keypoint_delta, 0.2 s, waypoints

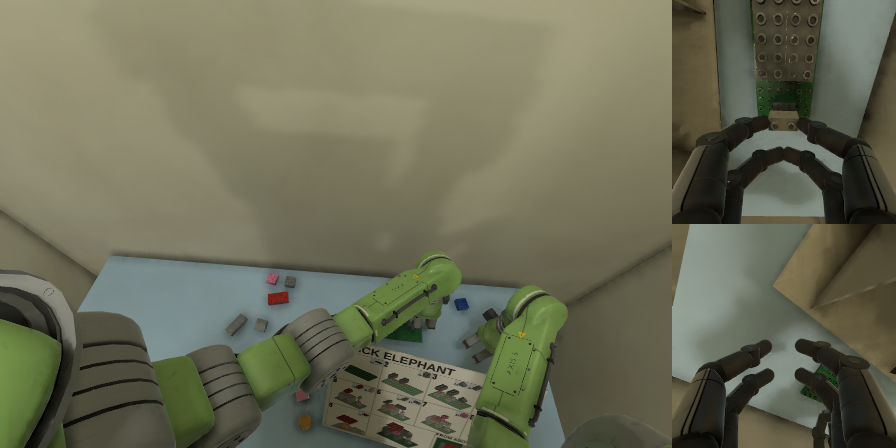R 363 799 193, 0 100 0, -91 0 -41, 24, tips 18 -20 146, 18 20 146, -18 20 146, -18 -19 146. L 233 833 285, 8 100 -1, 11 0 99, 25, tips 18 19 146, 18 -22 146, -18 -5 141, -18 5 141. Base. Camera 929, 0 81 58, 100 0 0

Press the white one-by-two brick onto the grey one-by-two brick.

R500500500504500502496500499t500500500i500500500m500500500r500501500 L500508500498500486501500516t500474488i500538481m500519489r500481489 B500500500
